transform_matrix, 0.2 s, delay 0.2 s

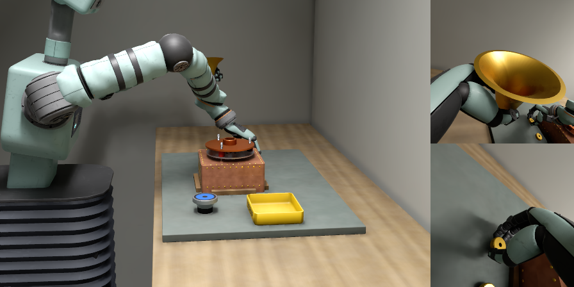R 578 19 882, 0 0 -100, 94 -34 0, 18, tips 13 26 104, 20 55 105, 4 58 105. L 498 304 1078, 0 -95 -31, -100 0 0, 28, tips 13 -19 104, 20 -58 106, 6 -59 105. Base. Camera 349 -1661 1363, 8 97 -25, 100 -9 -1
right matrix: 0.343 0.939 0.004 0.578 0.939 -0.343 -0.002 0.019 0.000 0.004 -1.000 0.882; gripper: 0.018; thumb: 0.013 0.026 0.104; index: 0.020 0.055 0.105; middle: 0.004 0.058 0.105
left matrix: -0.003 -1.000 0.003 0.498 -0.308 -0.001 -0.951 0.304 0.951 -0.004 -0.308 1.078; gripper: 0.028; thumb: 0.013 -0.019 0.104; index: 0.020 -0.058 0.106; middle: 0.006 -0.059 0.105
base: 0.000 0.000 0.000

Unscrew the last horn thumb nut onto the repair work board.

right matrix: 0.343 0.939 0.004 0.578 0.940 -0.343 -0.002 0.019 0.000 0.004 -1.000 0.873; gripper: 0.004; thumb: 0.013 0.025 0.104; index: 0.020 0.054 0.105; middle: 0.004 0.057 0.105
left matrix: -0.003 -1.000 0.002 0.498 -0.310 -0.001 -0.951 0.304 0.951 -0.003 -0.310 1.078; gripper: 0.013; thumb: 0.014 -0.032 0.101; index: 0.019 -0.052 0.104; middle: 0.005 -0.054 0.103
